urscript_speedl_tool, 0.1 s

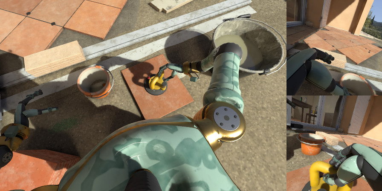R 105 597 335, -58 76 -31, -73 -32 60, 24, tips 13 20 104, 18 57 106, 3 57 105. L -357 446 152, 55 49 67, 77 2 -64, 81, tips 13 10 103, 18 -89 104, 3 -89 105. Camera 738, 0 93 36, 100 0 0

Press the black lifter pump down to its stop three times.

speedl(in_tool([-0.017, -0.123, 0.027, -0.01, 0.21, 0.44]), a=5) # right
rq_move(219) # right
set_thumb([0.000, 0.000, 0.000]) # right
set_index([0.000, 0.020, 0.001]) # right
set_middle([0.000, 0.025, 0.001]) # right
speedl(in_tool([0.000, 0.000, 0.000, 0.00, 0.00, 0.00]), a=5) # left
rq_move(0) # left
set_thumb([0.000, 0.000, 0.000]) # left
set_index([0.000, 0.000, 0.000]) # left
set_middle([0.000, 0.000, 0.000]) # left
